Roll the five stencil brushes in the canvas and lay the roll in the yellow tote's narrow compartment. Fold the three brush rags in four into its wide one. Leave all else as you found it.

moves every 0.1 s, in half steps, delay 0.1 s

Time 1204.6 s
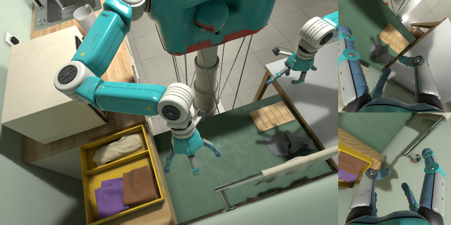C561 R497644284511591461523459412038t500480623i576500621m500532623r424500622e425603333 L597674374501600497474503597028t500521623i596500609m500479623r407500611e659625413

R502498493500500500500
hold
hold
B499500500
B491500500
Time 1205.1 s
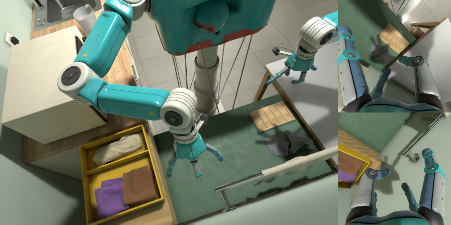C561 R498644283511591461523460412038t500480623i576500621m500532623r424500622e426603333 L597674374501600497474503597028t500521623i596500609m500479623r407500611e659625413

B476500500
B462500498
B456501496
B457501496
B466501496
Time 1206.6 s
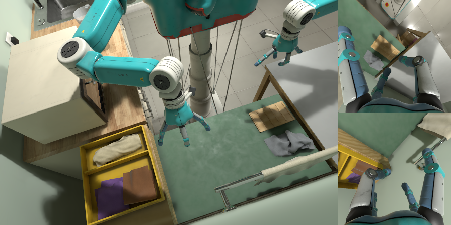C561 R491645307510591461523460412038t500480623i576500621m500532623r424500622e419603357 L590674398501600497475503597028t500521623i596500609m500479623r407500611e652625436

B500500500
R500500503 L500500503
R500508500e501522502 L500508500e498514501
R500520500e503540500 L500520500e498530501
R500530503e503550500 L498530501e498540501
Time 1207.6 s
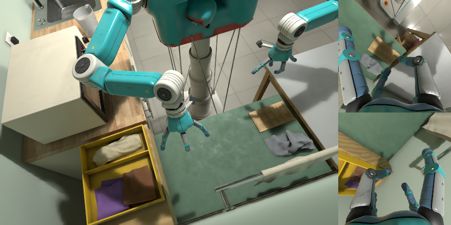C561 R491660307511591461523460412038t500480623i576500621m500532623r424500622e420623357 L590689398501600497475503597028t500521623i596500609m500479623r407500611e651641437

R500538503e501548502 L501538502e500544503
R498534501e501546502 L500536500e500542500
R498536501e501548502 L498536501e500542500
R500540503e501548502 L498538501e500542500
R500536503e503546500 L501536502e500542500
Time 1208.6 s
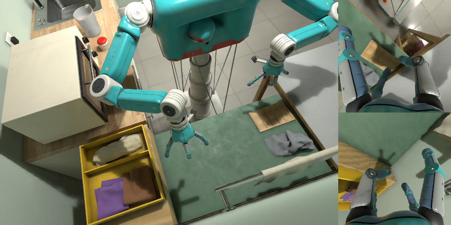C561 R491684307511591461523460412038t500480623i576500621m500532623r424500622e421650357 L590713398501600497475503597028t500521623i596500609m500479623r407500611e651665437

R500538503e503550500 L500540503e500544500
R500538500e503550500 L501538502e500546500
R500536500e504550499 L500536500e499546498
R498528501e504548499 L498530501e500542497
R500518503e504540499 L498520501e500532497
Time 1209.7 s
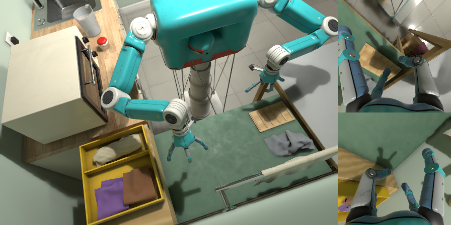C561 R491694307510591461523460412038t500480623i576500621m500532623r424500622e423667357 L590724398501600497475503597028t500521623i596500609m500479623r407500611e651680437

E533508
E565515
E598521
E621527
E632529
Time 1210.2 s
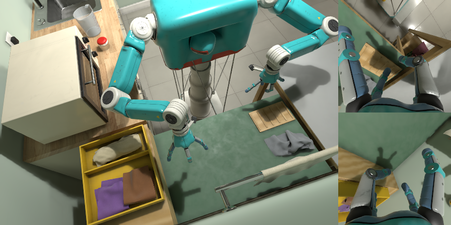C561 R491694307510591461523460412038t500480623i576500621m500532623r424500622e423667357 L590724398501600497475503597028t500521623i596500609m500479623r407500611e651680437

E628529
E610524
E579518
hold
hold
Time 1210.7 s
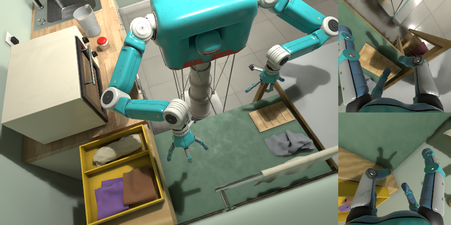C561 R491694307510591461523460412038t500480623i576500621m500532623r424500622e423667357 L590724398501600497475503597028t500521623i596500609m500479623r407500611e651680437

hold
hold
hold
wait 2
L500496492500508500500t500495500m500505500
L499496481500518500500
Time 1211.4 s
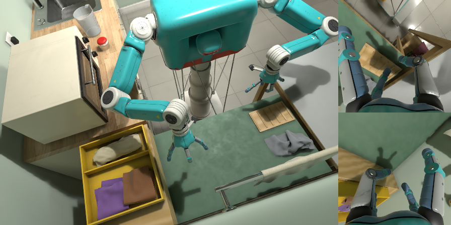C561 R491694307510591461523460412038t500480623i576500621m500532623r424500622e423667357 L590724397501600497477503597027t500520623i596500609m500480623r407500611e651679436

L500498477500522500500t500495500m500505500
L500498477500522500500t500497500m500504500
L501496475500524500500t500495498i499500501m500508497r497500498
L501496473500526500500t500497500i500500499m500503500r497500497
L500496471500526500500t500495497i499500501m500508496r498500498
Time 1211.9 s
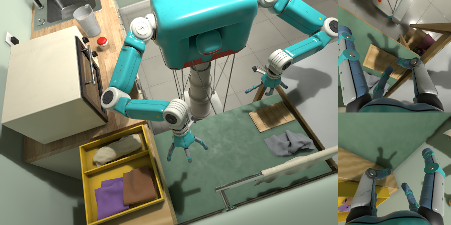C561 R491694307510591461523460412038t500480623i576500621m500532623r424500622e423667357 L590724390500600497499503600011t500513622i596500609m500488622r406500610e650677432

L501496469500528500500t500500501i501500499m500499501r498500498
L502496465500530500500
L500496463498532499500
L501498461498534499500
L502498459500534500500
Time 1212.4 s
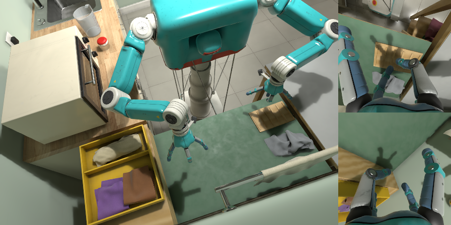C561 R491694307510591461523460412038t500480623i576500621m500532623r424500622e423667357 L591724379499600497532503595012t500513623i596500608m500487623r404500609e648675426

L502496457500536500500
L500496456500538500500
L501498454499538502500
L501498452499536502500
L501500454498536499500
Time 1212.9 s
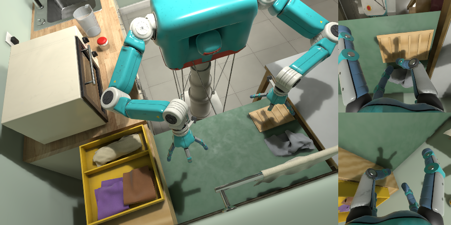C561 R491694307510591461523460412038t500480623i576500621m500532623r424500622e423667357 L591724367497600498560503580012t500513623i596500608m500487623r404500609e645672418

L501504454498536499500
L501506454500534500500
L502508457500532500500
L502508459498532499500
L500508463498530499500
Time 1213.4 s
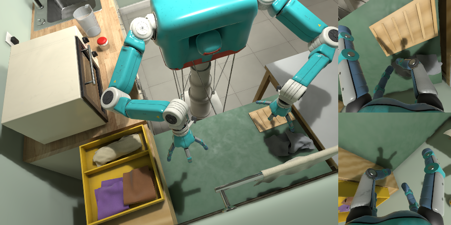C561 R491694307510591461523460412038t500480623i576500621m500532623r424500622e423667357 L591726354497600498583503556012t500513623i596500608m500487623r404500609e639671411

L500508465498526499500
L500510465500524500500
L499510466500524500500
L501508469498524499500
L500508471498522499500
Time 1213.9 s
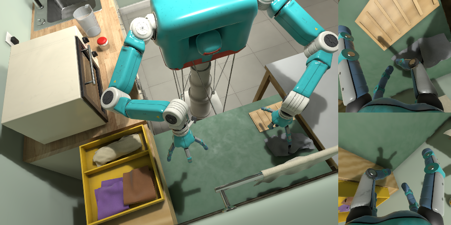C561 R491695307510591461523460412038t500480623i576500621m500532623r424500622e423667357 L591730344496600499594504534012t500513623i596500608m500487623r404500609e633671405

L500506473500518500500
L500504485500510500500
hold
hold
hold
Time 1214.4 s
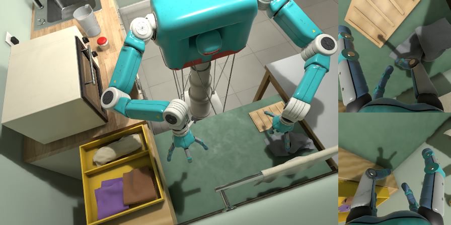C561 R491694307510591461523460412038t500480623i576500621m500532623r424500622e423667357 L591731340496600499597504526012t500513623i596500608m500487623r404500609e630671403

hold
hold
L502496501
hold
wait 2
L502512494501500498500
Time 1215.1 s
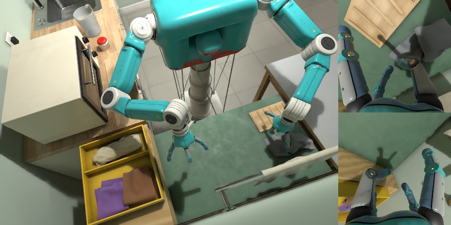C561 R491694307510591461523460412038t500480623i576500621m500532623r424500622e423667357 L592731340496600499596504526012t500513623i596500608m500487623r404500609e630670403

L504526487502500499500
L503534484504500499500
L503534484505502497500
L502536486505502497500
L504536487505500497500
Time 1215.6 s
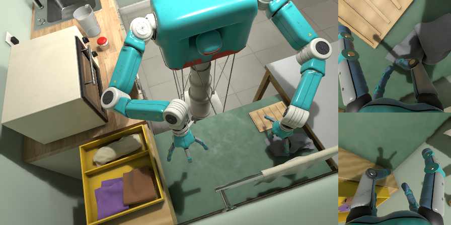C561 R491694307510591461523460412038t500480623i576500621m500532623r424500622e423667357 L592739336498600503597501525012t500513623i596500608m500487623r404500609e623674399

L503536490
L500532492
L501528496
L499520498
L500514500
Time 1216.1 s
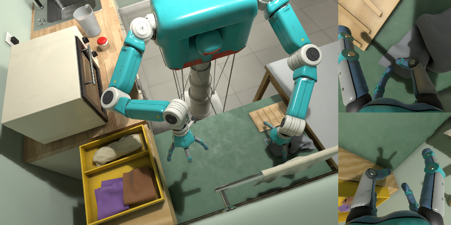C561 R491694307510591461523460412038t500480623i576500621m500532623r424500622e423667357 L593750333498600505597500526012t500513623i596500608m500487623r404500609e616677397

L499510502
L499504502
L499500502
hold
hold
L498500501
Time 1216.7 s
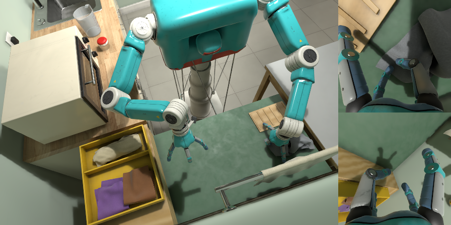C561 R491694307510591461523460412038t500480623i576500621m500532623r424500622e423667357 L593751333498600505597500526012t500513623i596500608m500488623r404500609e615678397

L494500500
L490500499
L484500497m500499501
L476500497
L468500495
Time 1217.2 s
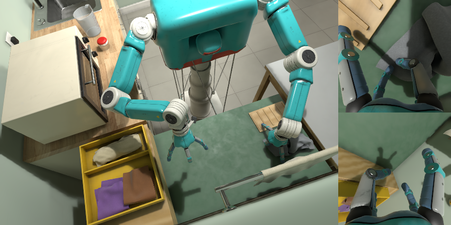C561 R491694307510591461523460412038t500480623i576500621m500532623r424500622e423667357 L590751333499600505597500526011t500513623i596500608m500488623r404500609e613678396

L460500495m500498501
L452500492
L448502493
L446502493t500501500m500497502
L447500497
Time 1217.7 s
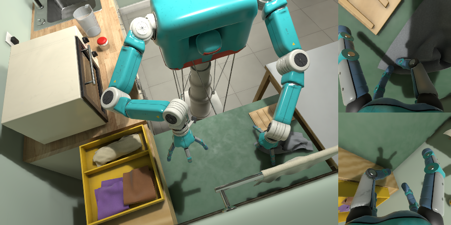C561 R491694307510591461523460412038t500480623i576500621m500532623r424500622e423667357 L578751330499600505597500526010t500513623i596500608m500489623r404500609e603678393

L448500499m500496502
L449502502
L451502504498500501500m500495502e473498492
L452502507t500499500
L454502509m500494502
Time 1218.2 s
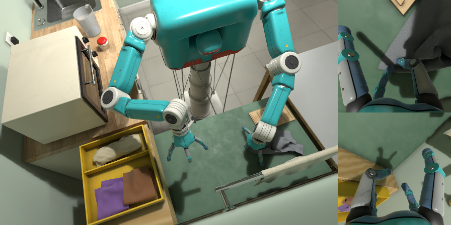C561 R491694307510591461523459412038t500480623i576500621m500532623r424500622e423666357 L565751330499600504597500526011t500513623i596500608m500489623r404500609e596677391

L457502511
L459502511m500494502
L461502512498500499500m500494502
L468502511m500494502
L479502508
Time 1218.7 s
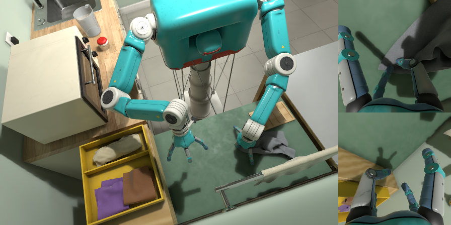C561 R491694307510591461523460412038t500480623i576500621m500532623r424500622e423666357 L555751333499600503597500526012t500512623i596500608m500487623r404500609e592678391

hold
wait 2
Lm500495503
L495502503
L486502504499502502500
L477502506m500494503
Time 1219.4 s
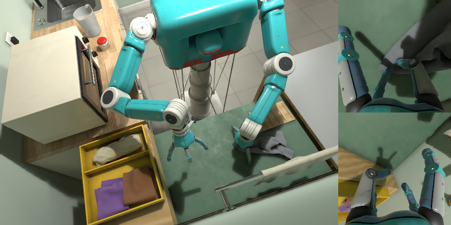C561 R491694307510591461523460412038t500480623i576500621m500532623r424500622e423666357 L553751333498600502597501525011t500513623i596500608m500488623r404500609e591678391

L471502506498500501500
L471502506
L469502506498500499500
L467502507498500499500
L466502509498500501500
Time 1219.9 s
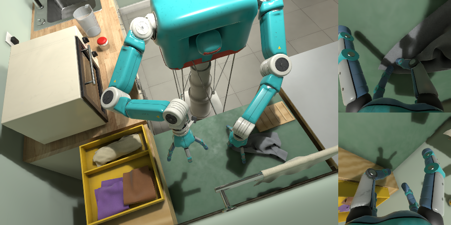C561 R491694307510591461523460412038t500480623i576500621m500532623r424500622e423666357 L546751334499600501597501526012t500513623i596500608m500488623r404500609e587679391

L466502509m500493503
L464502510
L459502511t500501501
L456502514
L458502517
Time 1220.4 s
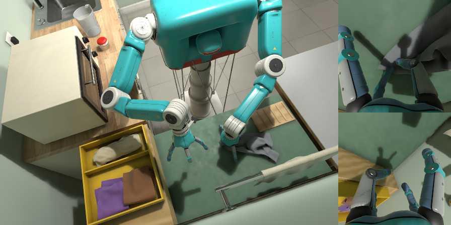C561 R491694307510591461523460412038t500480623i576500621m500532623r424500622e423666357 L536751336498600500597502526013t500513623i596500608m500487623r404500609e581679391

L458502517
L455504518500500500500
L456504523
L457504525m500495502
L457504527
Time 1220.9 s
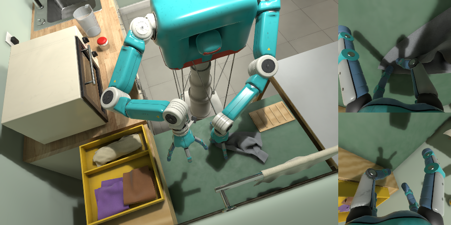C561 R491694307510591461523460412038t500480623i576500621m500532623r424500622e423666357 L526751341499600499597502526013t500513624i596500608m500487624r404500609e575679392

L454504528
L458504531t500500499
L465504534
L476504533e503506503
L484502533m500495502
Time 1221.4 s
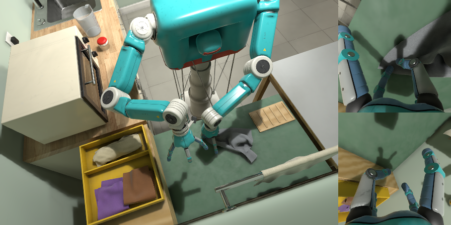C561 R491694307510591461523460412038t500480623i576500621m500532623r424500622e423667357 L516751348498600499597502526012t500513623i596500608m500487623r404500609e572681393

L489502532t500500501
L491502533
L493502531
L494504529
L494504529
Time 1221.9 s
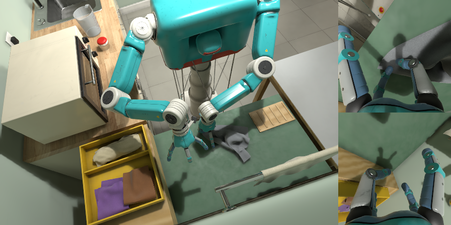C561 R491694307510591461523460412038t500480623i576500621m500532623r424500622e423667357 L514751356498600499597502526012t500512623i596500608m500486623r404500609e575683394

L494504527
L495504526t500502501
L497504526m500497502
hold
L500504508
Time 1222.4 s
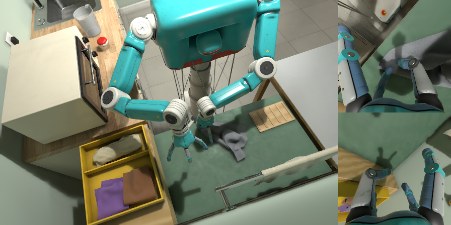C561 R491694307510591461523460412038t500480623i576500621m500532623r424500622e423667357 L513751361498600499597502526012t500512623i596500608m500486623r404500609e577685395

Lt500503501
hold
L500504506
L499504510500504500500m500497502
L500504515500510500500
L499504518501512498500
L496504520502514499500m500497501
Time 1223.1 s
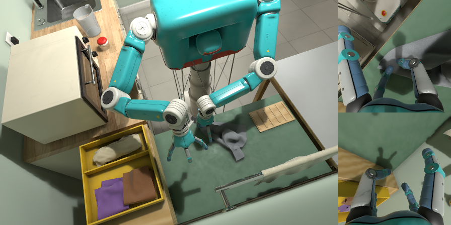C561 R491694307510591461523460412038t500480623i576500621m500532623r424500622e423667357 L512751363498600499598502521013t500513623i596500608m500487624r404500609e578685395

L496504522502516501500
L495504524500516500500
L495504524501514498500
L496504522502514499500
L496504520502514501500
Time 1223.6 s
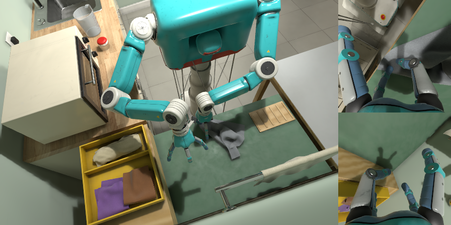C561 R491694307510591461523460412038t500480623i576500621m500532623r424500622e423667357 L511751368498600500600502507012t500513623i596500608m500487623r404500609e579686395

L497504516500510500500m500497502
L499504512500506500500
hold
hold
hold
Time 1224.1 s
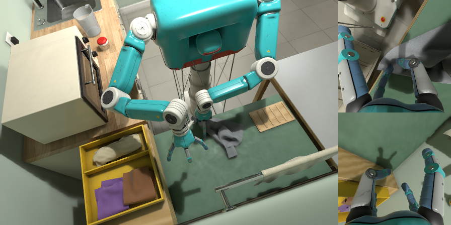C561 R491694307510591461523460412038t500480623i576500621m500532623r424500622e423667357 L511751370498600499600502501012t500513623i596500608m500487623r404500609e579686395

L500504508
L499504512
L499500510
L498496506
L499486504m500497501
L499472502t500500501
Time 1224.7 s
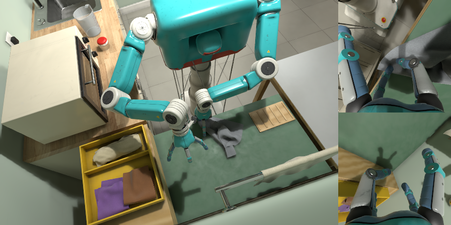C561 R491694307510591461523460412038t500480623i576500621m500532623r424500622e423667357 L511750371498600500600502501015t500514624i596500608m500486624r404500609e579686395

L506464500500502500500t500499499m500501499
L514462496498506499500t500498499m500502499
L535460487496510499500
L558460479496512499500m500502499
L572466475496514499500
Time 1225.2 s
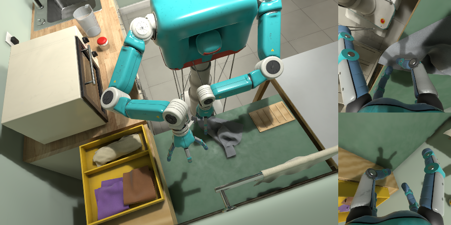C561 R491694307511591461523460412038t500480623i576500621m500532623r424500622e423667357 L516741369498600498600501496013t500513623i596500608m500486624r404500609e588681392

L576474474496514499500
L569484476498510499500
L562494481498508499500e553484503
L557500483498506499500
L553500484498506499500
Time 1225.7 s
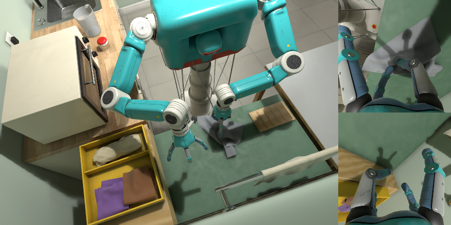C561 R491694307511591461523460412038t500480623i576500621m500532623r424500622e423667357 L535737362499600495599501485012t500513623i596500608m500487623r404500609e604677393

L548502487498506499500
L545504490
L540508491498504499500
L538510490498504499500
L536510492498504499500
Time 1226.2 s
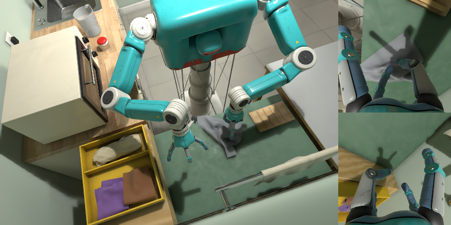C561 R491694307510591461523460412038t500480623i576500621m500532623r424500622e423667357 L548739359498600494598500481012t500513623i596500608m500487623r404500609e614676396

L531510492
L518506497500502500500
hold
hold
L504508501500502500500
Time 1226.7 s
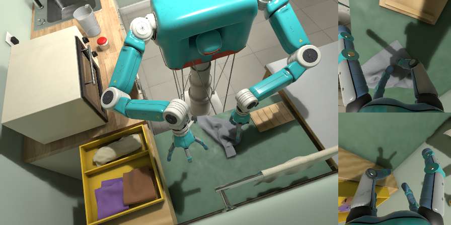C561 R491694307510591461523460412038t500480623i576500621m500532623r424500622e423667357 L553741357498600493598500479012t500513623i596500608m500487623r404500609e616676397

L508520500500506500500
L508524500501506498500
L507522498501506498500
L504518499502508501500
L506516500502508501500
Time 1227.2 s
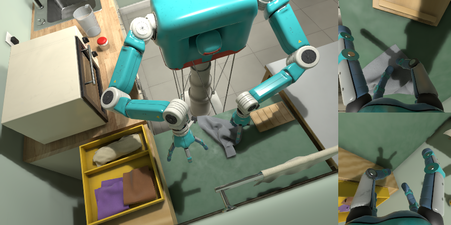C561 R491694307510591461523460412038t500480623i576500621m500532623r424500622e423667357 L555747356498600494596500474012t500513623i596500608m500487623r404500609e616678398

L504514501
L502512501500502500500
L502510501
L502508501
L499504502
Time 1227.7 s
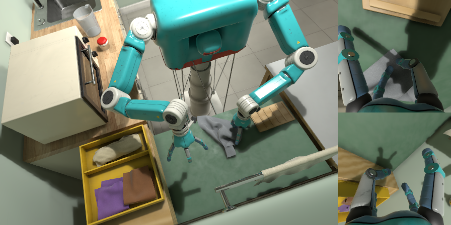C561 R491694307510591461523460412038t500480623i576500621m500532623r424500622e423667357 L556751356498600495596500471012t500512623i596500608m500487623r404500609e615680398

L501502504
L503502511500496500500
L505502518500492500500
L506502529502486501500t500501501m500499501
L506502537502482499500t500502501
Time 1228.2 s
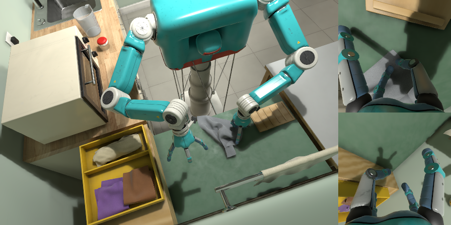C561 R491694307510591461523460412038t500480623i576500621m500532623r424500622e423667357 L557751358498600495597500475010t500511622i596500608m500488622r404500609e618681400

L507502540502480499500m500498501
L507502542502478501500
L505502541502478501500t500503501
L503502540502480499500
L501502538502482499500m500497502
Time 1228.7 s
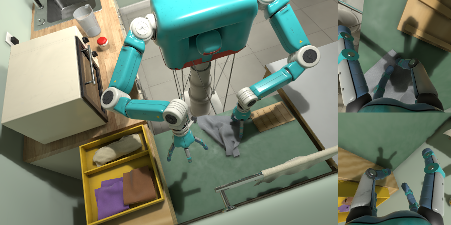C561 R491694307510591461523460412038t500480623i576500621m500532623r424500622e423667357 L558751368499600496600501494011t500512623i596500608m500488623r404500609e622684404

L500502535502482501500
L499502533502484501500t500502502
L499504531502484499500
L498504529502486499500
L499504527502488501500m500497501
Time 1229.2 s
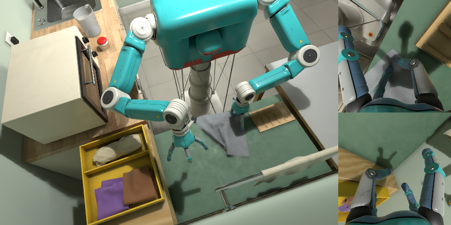C561 R491694307510591461523460412038t500480623i576500621m500532623r424500622e423667357 L558751376500600497600500509011t500512623i596500608m500488623r404500609e623686407

L499504525502490501500
L498504522502490501500t500503501
L496504520502492501500
L497504518502492501500
L497504518502492499500
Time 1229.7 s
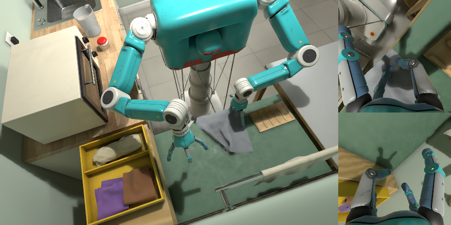C561 R491694307510591461523460412038t500480623i576500621m500532623r424500622e423667357 L557751381500600497598501518012t500512623i596500608m500487623r404500609e624688409

L497504518502492499500t500503501
hold
L500504508
hold
hold
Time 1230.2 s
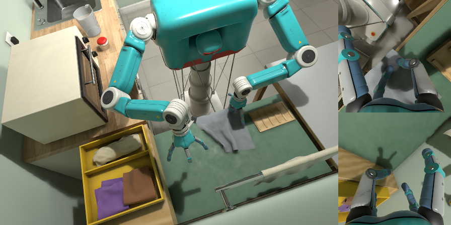C561 R491694307510591461523460412038t500480623i576500621m500532623r424500622e423667357 L556751383500600498598500522012t500513623i596500608m500487623r404500609e624689410

hold
L502504509
L501504511
L500504513
L499504512
L499504512
L499504512
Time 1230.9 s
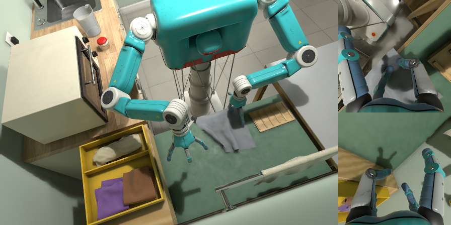C561 R491694307510591461523460412038t500480623i576500621m500532623r424500622e423667357 L556751384500600498598500522012t500513623i596500608m500487623r404500609e624689410

hold
hold
hold
Re494486498 Lm500497502
Re487460494
